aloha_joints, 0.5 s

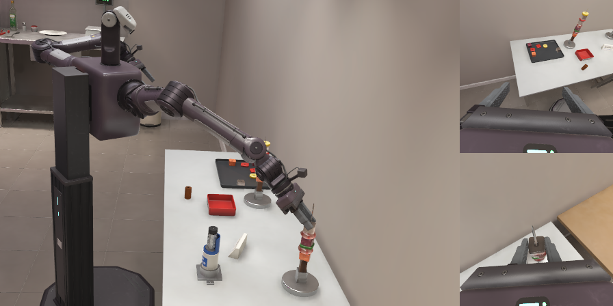R joints 31 114 -74 70 -17 4 -48, 282 -898 233, 37 -63 -68, -86 -50 0, 33. L joints 72 115 -53 130 -51 38 -99, 397 308 374, 47 -57 -67, -77 -63 0, 110. Torso joints 755. Base. Camera -775 -1714 950, 61 70 -37, 78 -62 10
[1.264, 2.002, -0.933, 2.268, -0.882, 0.663, -1.736, 1.00, 0.542, 1.982, -1.293, 1.219, -0.304, 0.064, -0.831, 0.30, 0.755, 0.000, 0.000, 0.000]

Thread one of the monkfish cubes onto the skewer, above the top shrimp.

[1.264, 2.002, -0.934, 2.268, -0.882, 0.664, -1.736, 1.00, 0.542, 1.983, -1.294, 1.220, -0.303, 0.064, -0.830, 0.52, 0.755, 0.000, 0.000, 0.000]
